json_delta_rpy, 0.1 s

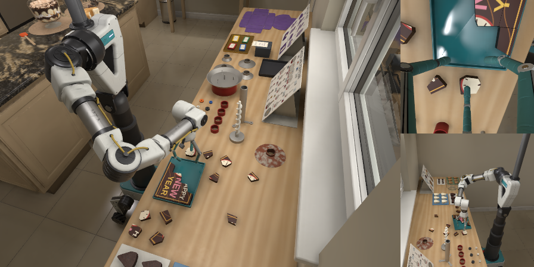R 371 -64 43, 0 -1 -100, -92 40 0, 78, tips 0 -45 199, 39 23 200, -39 23 200. Base. Camera 704 -763 1002, -25 65 -72, 95 31 -5

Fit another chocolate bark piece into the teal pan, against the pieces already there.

{"arm": {"position": {"x": -3.3, "y": 12.0, "z": -2.8}, "rotation": {"roll": -0.2, "pitch": -0.4, "yaw": -2.2}}}
